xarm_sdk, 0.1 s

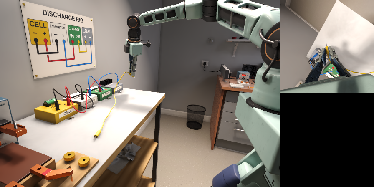R 589 -409 146, 17 -30 -94, -70 64 -32, 11. Base. Camera 251 452 298, 30 -91 -30, -95 -32 2
arm.set_servo_cartesian([588.6, -409.2, 146.0, -161.0, -5.8, -134.5])
arm.set_gripper_position(67)
base.move(0.0, 0.0, 0.0)

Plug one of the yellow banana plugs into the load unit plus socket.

arm.set_servo_cartesian([615.5, -407.6, 150.4, -160.6, 6.0, -142.5])
arm.set_gripper_position(0)
base.move(0.1, 0.0, 0.0)
